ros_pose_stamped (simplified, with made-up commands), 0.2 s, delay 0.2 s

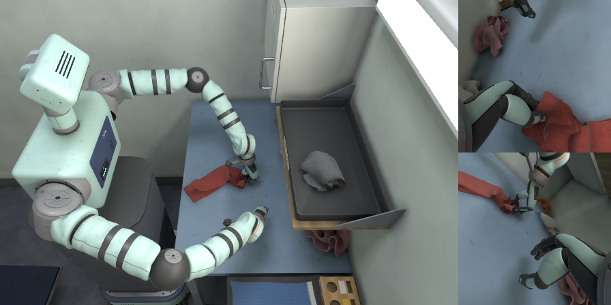R 568 -84 63, 4 7 -100, 50 86 8, 40, tips 12 13 104, 17 66 105, 4 66 105. L 527 128 20, -36 22 -91, -78 46 42, 1, tips 14 -29 105, 18 -43 106, 3 -42 106. Base. Camera 488 -590 1072, -2 63 -77, 100 0 -2
right_pose: {position: {x: 0.5680, y: -0.0844, z: 0.0626}, orientation: {x: 0.257, y: 0.966, z: 0.040, w: 0.011}}
right_gripper: {position: 0.0399}
right_thumb: {thumb_x: 0.0124, thumb_y: 0.0134, thumb_z: 0.1041}
right_index: {index_x: 0.0174, index_y: 0.0660, index_z: 0.1048}
right_middle: {middle_x: 0.0036, middle_y: 0.0657, middle_z: 0.1054}
left_pose: {position: {x: 0.5274, y: 0.1278, z: 0.0204}, orientation: {x: 0.484, y: -0.849, z: -0.186, w: 0.103}}
left_gripper: {position: 0.0012}
left_thumb: {thumb_x: 0.0138, thumb_y: -0.0286, thumb_z: 0.1053}
left_index: {index_x: 0.0182, index_y: -0.0433, index_z: 0.1059}
left_middle: {middle_x: 0.0029, middle_y: -0.0416, middle_z: 0.1059}
base: {forward: 0.0000, left: 0.0000, turn_left: 0.000}

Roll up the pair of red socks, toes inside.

right_pose: {position: {x: 0.5678, y: -0.0842, z: 0.0629}, orientation: {x: 0.257, y: 0.966, z: 0.039, w: 0.011}}
right_gripper: {position: 0.0402}
right_thumb: {thumb_x: 0.0123, thumb_y: 0.0135, thumb_z: 0.1041}
left_pose: {position: {x: 0.5364, y: 0.1236, z: 0.0318}, orientation: {x: 0.513, y: -0.851, z: -0.099, w: 0.057}}
left_gripper: {position: 0.0000}
left_thumb: {thumb_x: 0.0184, thumb_y: -0.0679, thumb_z: 0.0825}
left_index: {index_x: 0.0143, index_y: -0.0161, index_z: 0.0898}
left_middle: {middle_x: 0.0047, middle_y: -0.0283, middle_z: 0.0979}
